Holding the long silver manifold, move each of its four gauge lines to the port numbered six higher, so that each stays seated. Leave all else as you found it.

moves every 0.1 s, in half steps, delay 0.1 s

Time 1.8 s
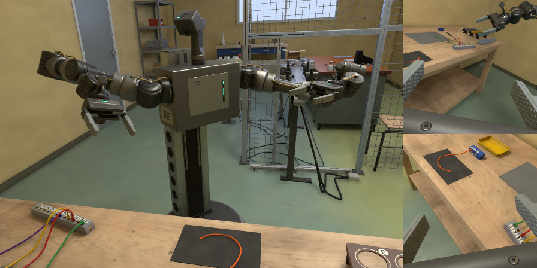C522 R436568438550550429434468432110e354528529 L583559482407507463463497593110e638580567

hold
R500496500 L500496500
R500486500e500486500 L500484500e500486500
R500470500e500470500 L500470500e500470500
R500456500e500458500 L500456500e500458500
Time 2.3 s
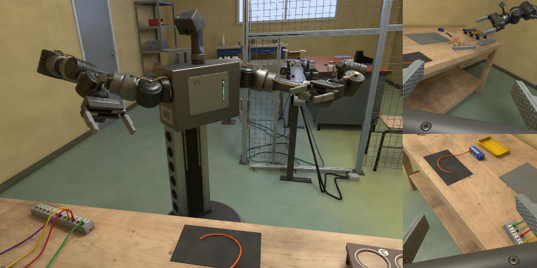C522 R436566438550550429434469432110e354527529 L583557482407507463463497593110e638579567

R498448501e502452504 L499448503e501452497
R500452500e501454502 L501452502e500454500
R500454500e500456500 L500454500e500456500
R501458502e500458500 L500460500e500458500
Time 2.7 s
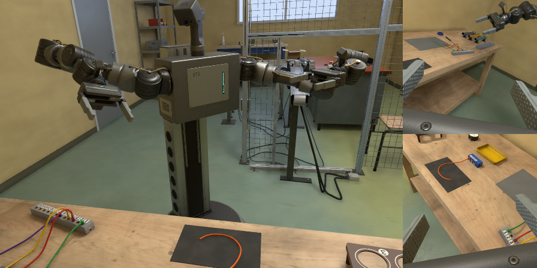C522 R436556438550550429434468432110e355517529 L583546482407507463463497593110e638570566

R500456500e500456500 L500456500e500456500
R500458500e500458500 L500458500e500458500
R500460500e500460500 L500460500e500460500
R500462500e500462500 L500462500e500462500
